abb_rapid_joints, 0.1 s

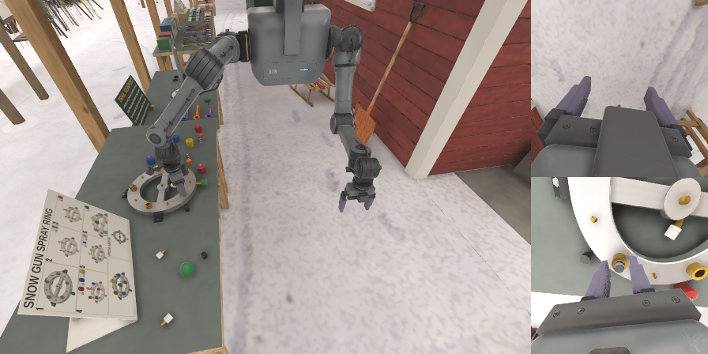R joints 100 7 136 98 42 4 55, 383 -503 63, 0 0 -100, -92 -39 0, 34. L joints 20 -1 -5 82 1 -102 4, 542 206 48, 0 0 -100, 0 -100 0, 94. Torso joints 528. Base. Camera 1157 -175 832, -73 4 -69, 8 100 -3
T_ROB_R: MoveAbsJ [100.0,6.6,135.9,98.0,42.3,4.1,55.1], vmax, fine, tool0;
T_ROB_R: g_MoveTo 33.9;
T_ROB_L: MoveAbsJ [19.7,-1.4,-4.7,82.2,1.4,-101.9,3.5], vmax, fine, tool0;
T_ROB_L: g_MoveTo 94.0;
Set_torso [528.3];
Set_base [0.0,0.0,0.0];

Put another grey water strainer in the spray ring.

T_ROB_R: MoveAbsJ [101.0,3.9,131.8,101.4,46.5,3.2,55.0], vmax, fine, tool0;
T_ROB_L: MoveAbsJ [19.6,-1.4,-4.7,82.0,1.4,-101.7,3.6], vmax, fine, tool0;
Set_torso [529.4];
